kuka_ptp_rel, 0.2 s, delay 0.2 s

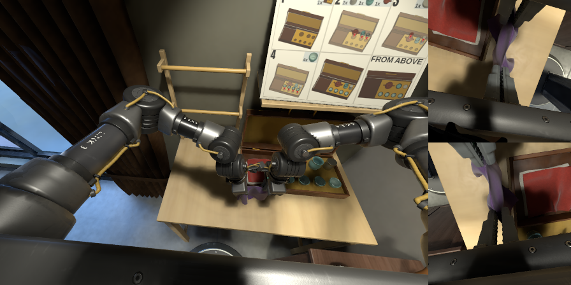R joints 83 28 -111 124 -70 -23 89, 399 -178 147, 9 5 -99, 99 7 9, 9. L joints 81 -2 -108 104 -56 -24 103, 393 -94 147, 10 -33 -94, -99 -7 -9, 3. Torso joints 888. Base. Head 5 52. Camera 126 6 757, 62 5 -78, 8 -100 0

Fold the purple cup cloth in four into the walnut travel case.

R: PTP_REL {A1 -0.38, A2 1.97, A3 -0.37, A4 -0.86, A5 0.71, A6 -0.95, A7 -1.31}
R: GRIP(8.0)
L: PTP_REL {A1 -0.55, A2 -1.27, A3 -0.27, A4 -3.94, A5 1.93, A6 1.56, A7 -4.62}
L: GRIP(4.1)
